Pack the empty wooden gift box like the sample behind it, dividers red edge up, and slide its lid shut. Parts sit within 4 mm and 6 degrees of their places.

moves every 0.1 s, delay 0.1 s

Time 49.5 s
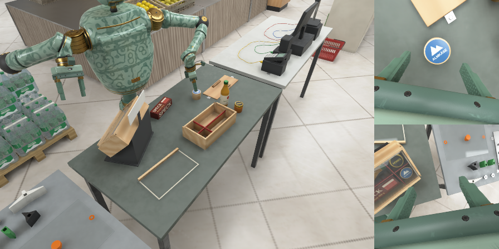C543 R382651460512586451442467426080e308628495 L513730595520598503514500401092e523649656

hold
L500500500500500500500
hold
hold
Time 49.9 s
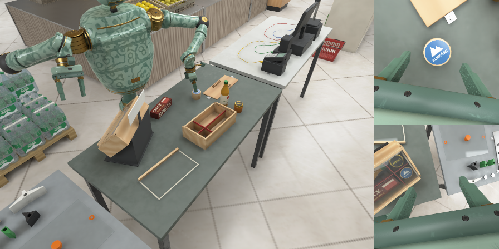C543 R382651460513586451442467426080e308629495 L513731595521598503514500401092e524649656

L500502500
L501505500
L503510500
L504514500
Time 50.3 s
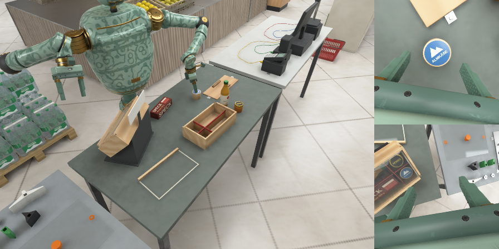C543 R382651460513586451442467426080e308629495 L514732595521598503514500401092e524649655

L504516501
L504516501
L503511500
L501507500
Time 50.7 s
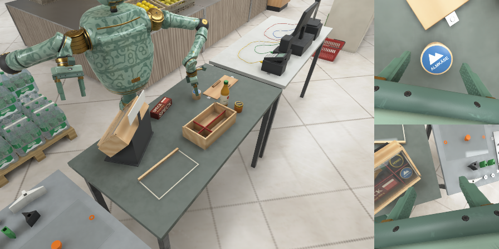C543 R382651460512586451442467426080e308629495 L516739595521598503514500401092e524652654

L501503500
hold
hold
L500499500500500499464
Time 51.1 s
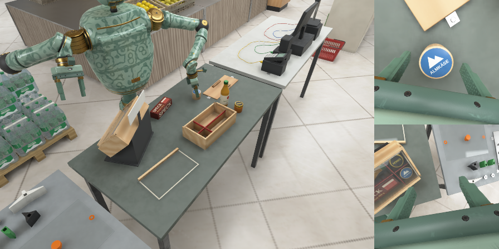C543 R382651460512586451442467426080e308629495 L516741595521598503514500401092e523653653

hold
L499500500
hold
hold
hold
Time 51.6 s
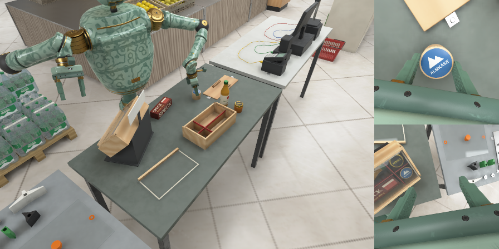C543 R382651460512586451442467426080e308629495 L516741595522598503514500401059e523653653

L500494501
L500487500501501501500
L500479495500503500500
L499474488500507500500
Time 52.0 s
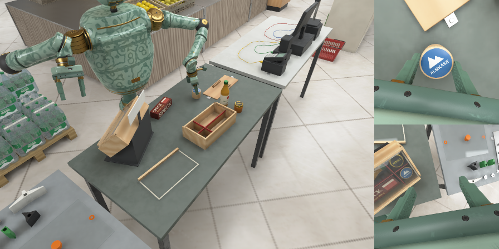C543 R382651460512586451442467426080e308629495 L516737594521598504512501401059e524652654

L497475475500514500500
L496480462500520499500
L496483456500523499500
L495483455500524499500
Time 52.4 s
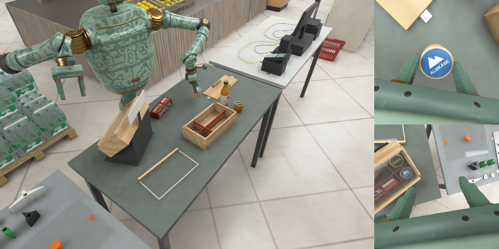C543 R382651460512586451442466426080e308629495 L515728582522598498489501401059e525650649

L495483455500525499500
L494483456500525500500
L495484455500524500500
L496485455499524500500
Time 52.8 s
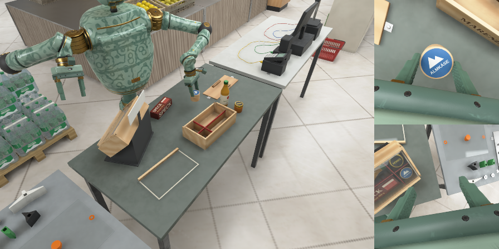C543 R382651460512586451442466426080e308629494 L513720562520598491454502411059e527651634

L497486455499525500500
L498487455499525500500
L498489456499524500500
L499491455499524501500
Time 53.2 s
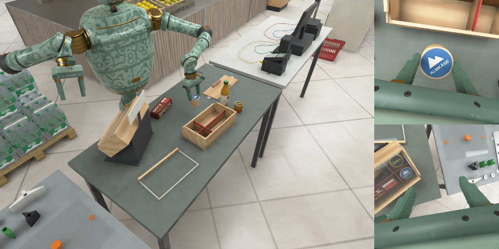C543 R382651460512586451442466426080e308629494 L512715542515598485425502434059e526651620

L499493454499525501500
L499494454499525500500
L499495453499524500500
L499496453499524500500
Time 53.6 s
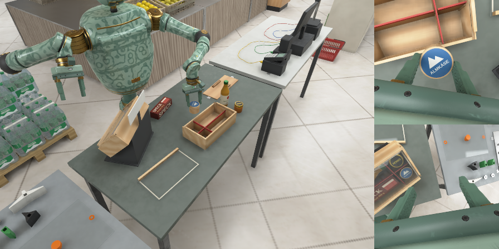C543 R382651460512586451442466426080e308629494 L511712522507598480406500467059e523652605

L499498455499523500500
L500501459499521500500
L500508474499514500500
L500514490
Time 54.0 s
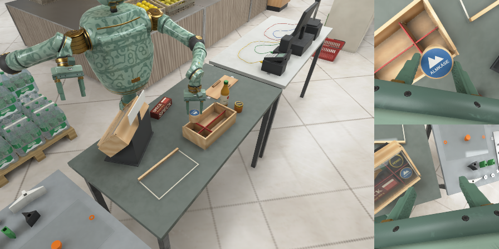C543 R382651460512586451442467426080e308629494 L511712503499598479400499499059e514653589

L501511499499501499500
L501504501
hold
hold
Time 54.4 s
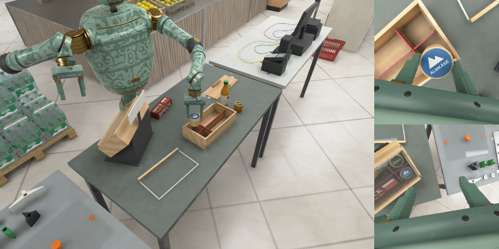C543 R382651460512586451442467426080e308629495 L511716502499598479400500501059e511655586

L500509500
L500520500501500499500
L500525499
L499524500e493508496
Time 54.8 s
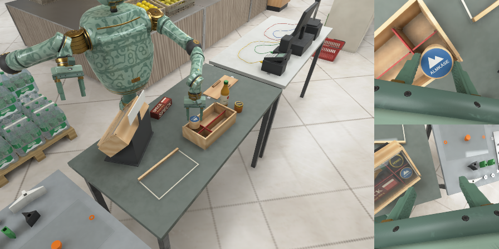C543 R382651460512586451442467426080e308629495 L511722502500598480400500502059e509658585

L499518500
L500511501
L500505501
hold
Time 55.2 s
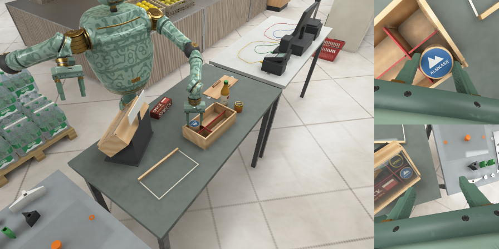C543 R382651460512586451442467426080e308628495 L511729502500598480400500501059e507661584

hold
L500502500
L500505500
L500509501
L500513500
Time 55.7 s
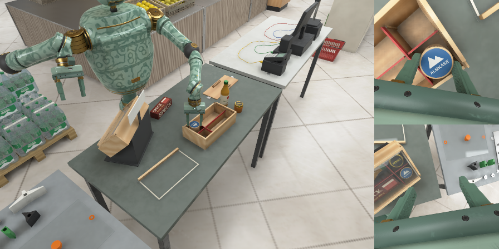C543 R382651460512586451442467426080e308628495 L511730502500598480400501501059e506661584

L499515500
L499515501
L500511501
L500506500
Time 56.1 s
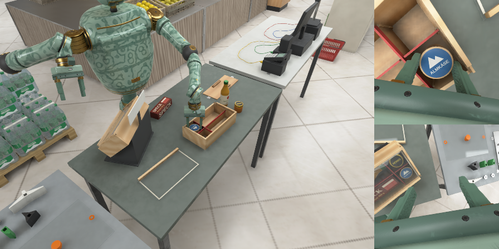C543 R382651460512586451442467426080e308628495 L511737502500598480400500501059e504664583

L500502500
hold
hold
hold
L500500500500500500503
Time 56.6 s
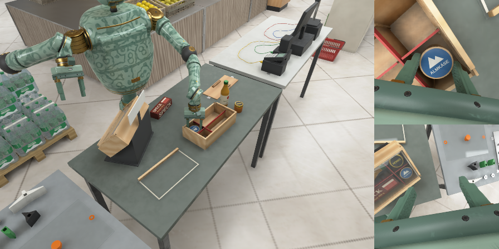C543 R382651460512586451442467426080e308628495 L511739502500598480400500501059e503665582

hold
L499497501
L500492501
L500484501
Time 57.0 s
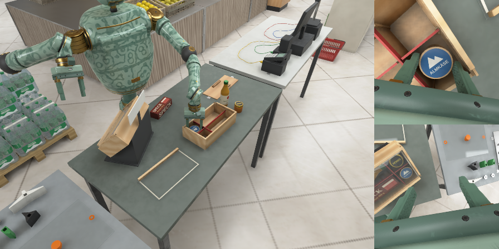C543 R382651460513586451442467426080e308628495 L511739502500598480400500501062e503665582

L500475500
L498471503
L494471507500501499500
L487478515499503497500
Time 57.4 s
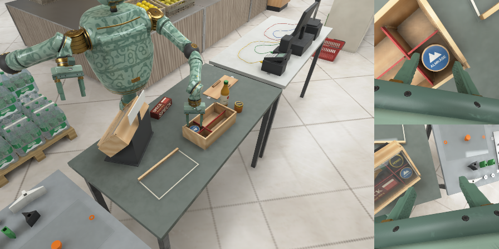C543 R382651460513586451442467426080e308628495 L510729502500598479400501501062e507661585

L478487525498505496500e520495525
L470495534497507495500e520497530
L466499538496507494500
L464501540497508495528
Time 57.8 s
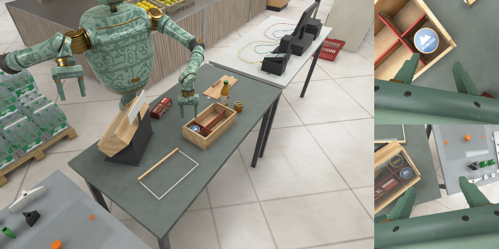C543 R382651460513586451442467426080e308628495 L502723512505597476401507508062e515659595

L463502540498508496500
L463501540500508497500
L462501541503509499500
L462502542507510502500
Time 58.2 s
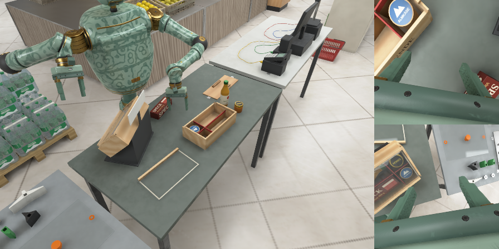C543 R382651460513587451442467426080e308628495 L486723529509595471403515519090e519660605

L462503543511510503500
L462502544513509503500
L462502544514509503500
L466505540514508502500
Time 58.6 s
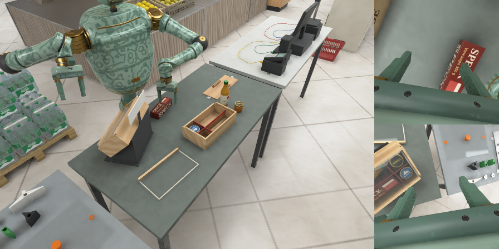C543 R382651460512586451442467426080e308628495 L470724546503599483406509534090e520660606

L473511532512507501500
L482516521508505501500
L491518509
L498514503
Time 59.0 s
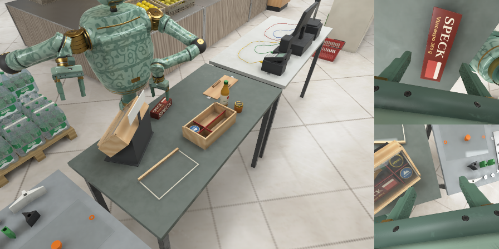C543 R382651460512586451442467426080e308628495 L459728560501600499410501544090e517662601

L500507501
hold
hold
hold
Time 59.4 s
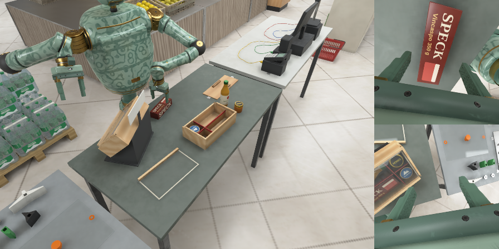C543 R382651460513586451442467426080e308628495 L458732561500600500410500544090e516665602

L500502500
L500505500
L501511500
L501516500
L501518500
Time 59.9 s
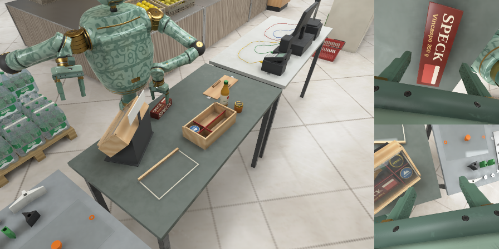C543 R382651460513586451442467426080e308628495 L458735561500600500410500544090e515666602

L501517500
L501513500
L501508500
hold
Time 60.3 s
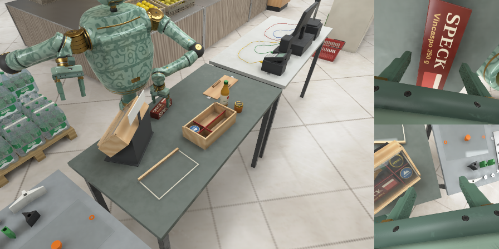C543 R382651460512586451442467426080e308628495 L459742560500600500410500544090e514670604

hold
hold
L500500500500500500464
hold
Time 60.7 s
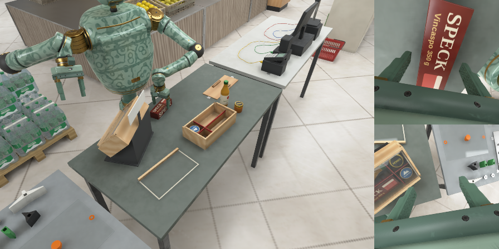C543 R382651460513586451442467426080e308628495 L459743560500600500410500544090e514670604

hold
hold
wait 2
L500494500
L500486500500499500500
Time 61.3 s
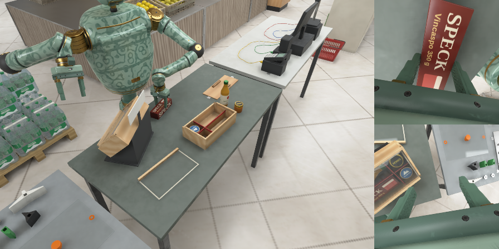C543 R382651460512586451442467426080e308628495 L459743561500600500410500544057e514671604

L502475500500496500500
L504467499500492500500
L508464497500484500500
L512465495501476500500
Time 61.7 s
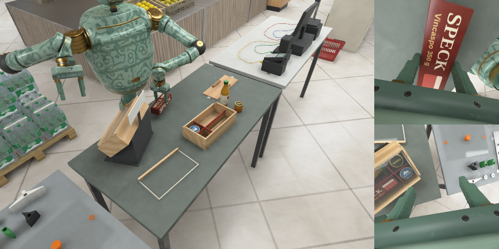C543 R382651460513586451442467426080e308628495 L460732560500600500406500535057e516665603

L514465494501473500500
L515465494501472500500
L515465494500471500500
L514466494500471500500
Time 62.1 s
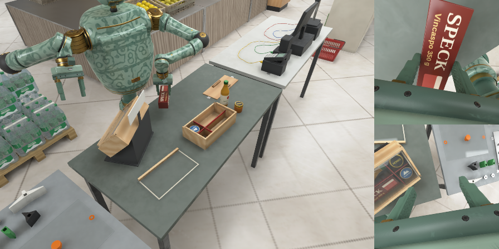C543 R382651460512586451442467426080e308628495 L466717557500600500400500495057e521653603

L516468494501472500500
L518471492501472499500e506479505
L524480489500471499500e505485508
L529491488500472500500e504489509
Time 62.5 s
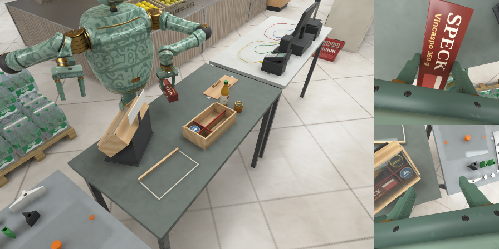C543 R382651460512586451442467426080e308628495 L474704554500600500412500453057e524642605

L533497487500472500500
L534499486500472499500
L535499485500472499500
L534499485500472500500
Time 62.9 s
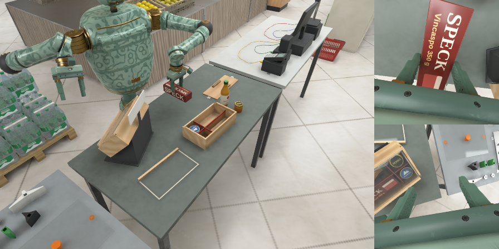C543 R382651460512586451442467426080e308629495 L488703548500600500440500420057e526639609

L534499485500472500500
L534499486500471499500
L534499486500472499500
L534499486500472500500
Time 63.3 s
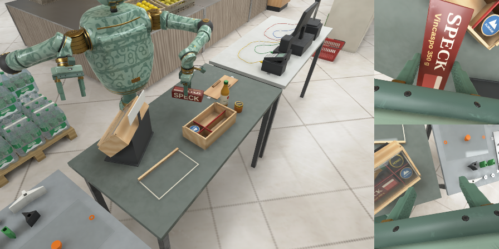C543 R382651460512586451442467426080e308629495 L503703542500600500479500402057e526637610

L534498485500472500500
L534498485500472499500
L534499486500472499500
L533500486500472499500
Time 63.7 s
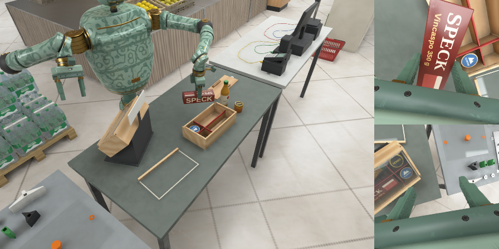C543 R382651460512586451442467426080e308629495 L518703536499600500522500402057e526636607

L530504487500472499500
L526510489500472499500
L520520491500473500500
L515527494500475500500
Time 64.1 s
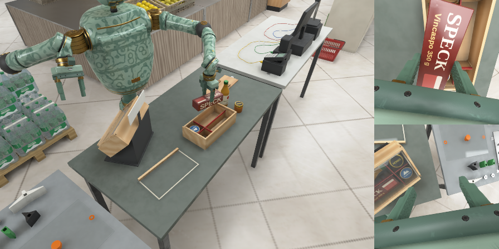C543 R382651460512586451442467426080e308629495 L531706530500600500561500421057e524638602

L508528497500484500500
L502522499500494499500
L499512500
L499503501500500500500
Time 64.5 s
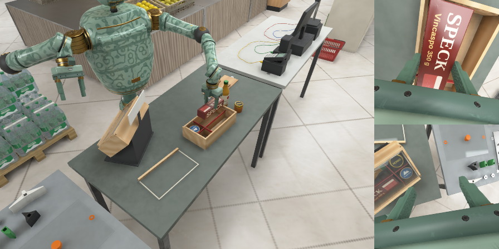C543 R382651460512586451442467426080e308629495 L534718529500600500575500434057e521644598

hold
hold
L498503499501500499500
L498508499502500499500
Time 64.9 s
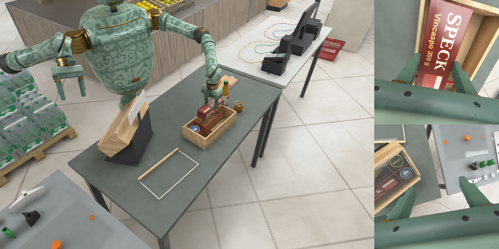C543 R382651460512586451442467426080e308629495 L534718529500600500576500435057e521644598

L498515499
L499520500e495509493
L500521501
L500519501
